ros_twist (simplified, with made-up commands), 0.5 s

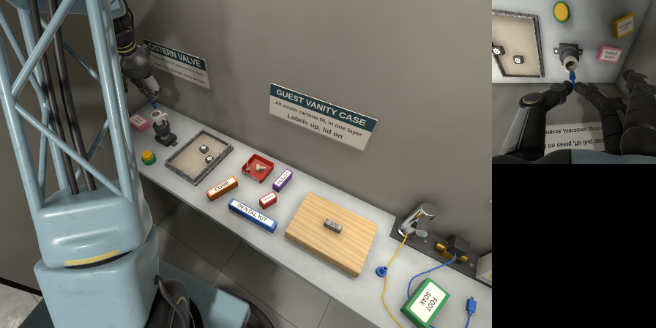R 628 464 226, 16 9 -98, 16 98 11, 0, tips 0 -13 175, 30 95 176, 0 10 178, -30 95 176. Camera 102 -169 745, 55 29 -78, 41 -91 -5

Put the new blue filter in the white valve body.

twist: {linear: {x: -0.009, y: 0.001, z: -0.025}, angular: {x: 0.00, y: 0.00, z: 0.00}}
gripper: {position: 0.000}
thumb: {thumb_x: 0.000, thumb_y: 0.000, thumb_z: 0.000}
index: {index_x: 0.000, index_y: 0.000, index_z: 0.000}
middle: {middle_x: 0.000, middle_y: 0.000, middle_z: 0.000}
ring: {ring_x: 0.000, ring_y: 0.000, ring_z: 0.000}
